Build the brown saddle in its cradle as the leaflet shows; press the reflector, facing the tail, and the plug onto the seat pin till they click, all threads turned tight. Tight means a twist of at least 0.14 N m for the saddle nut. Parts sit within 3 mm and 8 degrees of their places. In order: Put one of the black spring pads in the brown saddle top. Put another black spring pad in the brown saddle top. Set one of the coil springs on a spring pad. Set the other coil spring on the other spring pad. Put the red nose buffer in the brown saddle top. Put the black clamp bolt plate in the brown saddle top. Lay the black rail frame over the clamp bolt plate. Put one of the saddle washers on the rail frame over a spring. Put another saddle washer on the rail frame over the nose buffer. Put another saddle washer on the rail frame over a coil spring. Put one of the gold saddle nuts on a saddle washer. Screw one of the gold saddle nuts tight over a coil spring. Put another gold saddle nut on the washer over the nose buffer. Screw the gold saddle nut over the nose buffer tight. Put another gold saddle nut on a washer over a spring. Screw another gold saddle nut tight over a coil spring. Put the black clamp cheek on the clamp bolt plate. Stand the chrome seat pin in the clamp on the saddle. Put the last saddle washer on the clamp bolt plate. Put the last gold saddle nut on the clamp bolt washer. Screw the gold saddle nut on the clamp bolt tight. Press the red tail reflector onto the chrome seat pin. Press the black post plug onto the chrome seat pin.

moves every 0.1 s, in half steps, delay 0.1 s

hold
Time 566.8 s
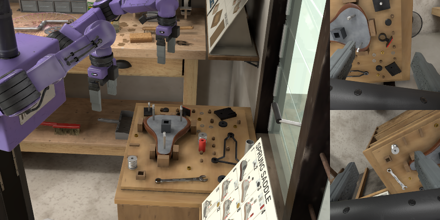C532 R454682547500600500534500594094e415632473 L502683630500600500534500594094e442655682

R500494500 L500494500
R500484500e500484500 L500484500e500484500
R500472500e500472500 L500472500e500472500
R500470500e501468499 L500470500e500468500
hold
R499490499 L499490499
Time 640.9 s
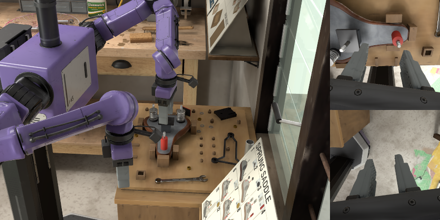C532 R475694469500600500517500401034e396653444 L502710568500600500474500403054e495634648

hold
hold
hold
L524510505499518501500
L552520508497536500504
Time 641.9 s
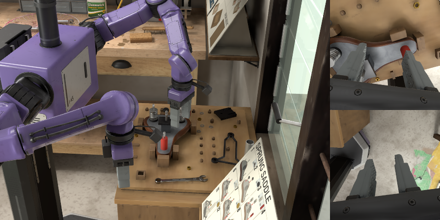C532 R475694469500600500517500402034e396653444 L517716570498600498442497419061e497638650

L621548523494588503505
L621550523493588504500
L621550523494588506500
L621548523494588506500
L618546523496584504504
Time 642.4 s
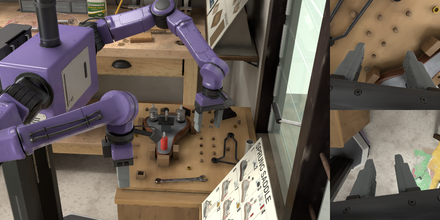C532 R475694469500600500517500402034e396653444 L540725574493600496407492465066e501647645

L604540519497574503500
L584534516497560503500
L554522510499540501500
hold
hold
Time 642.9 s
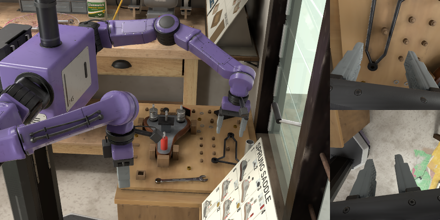C532 R475694469500600500517500402034e396653444 L560733578488599498401488511070e503658631

L503500500
hold
hold
L501522501500500500492
L501544504500500500490
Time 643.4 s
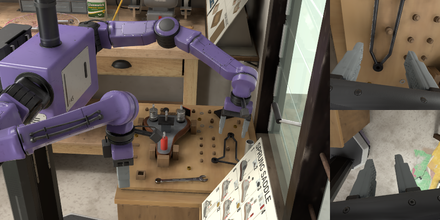C532 R475694469500600500517500402034e396653444 L561733578488599498402489515070e503658630

L500558506
L501558504
L500550503
L501538501
hold
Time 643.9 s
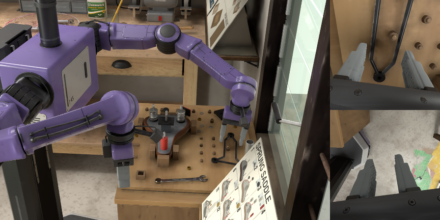C532 R475694469500600500517500402034e396653444 L561743579488599499402488515060e504664629

L500512500
hold
L500502500500500500480
hold
hold
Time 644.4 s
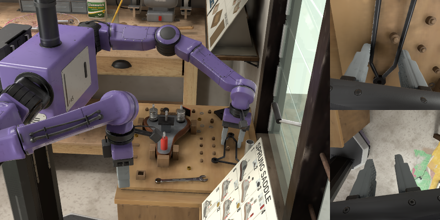C532 R475694469500600500517500402034e396653444 L561745579488599498402489515048e504666628

hold
hold
L500500500500500500490
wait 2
L494478500500494500500
L489456500500484500500
L476446498500460497500
L460448496500438497500
L448458495500420497500
